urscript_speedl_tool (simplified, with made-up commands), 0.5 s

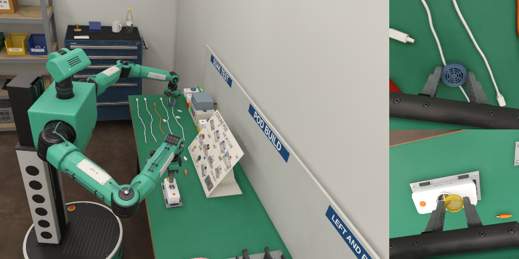R -15 1070 1219, 0 100 0, -24 0 97, 33. L -60 1154 2125, -1 100 -1, -93 0 38, 44. Base. Camera 1167, 5 54 84, 100 -10 0

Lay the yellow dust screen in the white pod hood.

right: speedl(in_tool([-0.009, -0.031, 0.031, 0.00, 0.00, 0.00]), a=5)
right: rq_move(185)
left: speedl(in_tool([0.000, 0.000, 0.000, 0.00, 0.00, 0.00]), a=5)
left: rq_move(175)
set_base([0.000, 0.000, 0.000])
